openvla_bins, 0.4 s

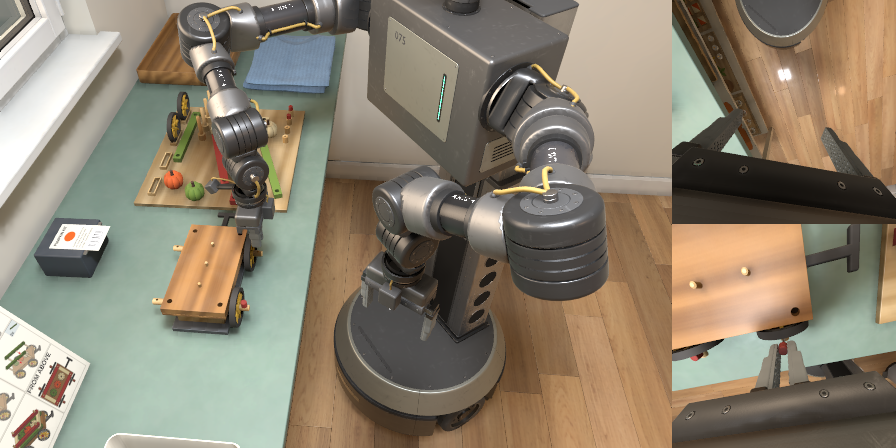R -174 32 1220, 1 70 72, 8 -72 69, 11. L 107 163 983, 0 69 72, 81 42 -41, 110. Base. Camera 1761, 0 -69 -72

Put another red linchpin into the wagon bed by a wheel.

127 137 138 128 129 129 0 128 128 128 128 128 128 255 128 128 128
